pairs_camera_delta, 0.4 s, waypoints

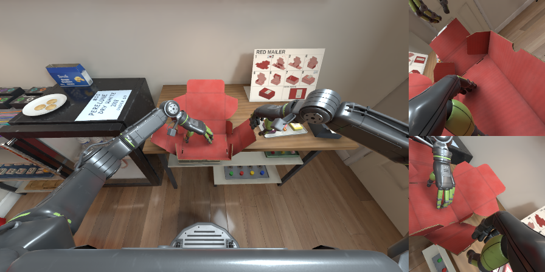R 206 -26 536, -1 57 82, -50 -71 49, 23, tips 16 27 123, 21 63 124, 4 68 125, -12 69 122, -28 71 110. L -28 26 685, 3 63 78, -100 1 3, 96, tips 15 12 122, 21 -106 124, 4 -106 125, -13 -107 122, -28 -104 102. Base. Head 0 50. Camera 1377, 0 -64 -77

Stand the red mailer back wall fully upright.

R: position x=-17 y=-15 z=+9 rotation rx=-1.2 ry=-9.5 rz=-15.0 grip=+5 thumb thumb_x=-1 thumb_y=-3 thumb_z=+1 index index_x=+0 index_y=+5 index_z=+1 middle middle_x=+0 middle_y=+0 middle_z=+0 ring ring_x=+0 ring_y=+0 ring_z=+0 little little_x=+0 little_y=-1 little_z=+0 | L: position x=-4 y=+12 z=+9 rotation rx=-1.0 ry=-1.0 rz=+0.9 grip=-8 thumb thumb_x=+2 thumb_y=-4 thumb_z=+1 index index_x=+0 index_y=+1 index_z=+0 middle middle_x=+2 middle_y=+9 middle_z=+2 ring ring_x=+0 ring_y=+0 ring_z=+0 little little_x=+0 little_y=+0 little_z=-1 | base forward=+0 left=+0 turn_left=+0.0
